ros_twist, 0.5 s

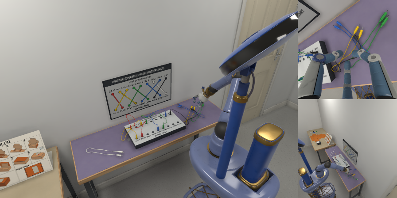R 518 -280 142, 54 6 -84, -76 -40 -51, 27, tips 0 -22 146, 19 10 146, -19 11 147. Base. Camera -386 811 1157, 69 -45 -57, -58 -81 -6

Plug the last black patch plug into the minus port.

twist: {linear: {x: 0.025, y: -0.078, z: -0.145}, angular: {x: 0.40, y: -0.37, z: -0.45}}
gripper: {position: 0.027}
thumb: {thumb_x: 0.000, thumb_y: 0.000, thumb_z: 0.000}
index: {index_x: 0.000, index_y: 0.000, index_z: 0.000}
middle: {middle_x: 0.000, middle_y: 0.000, middle_z: 0.000}
cmd_vel: {linear: {x: 0.000, y: 0.000}, angular: {z: 0.000}}
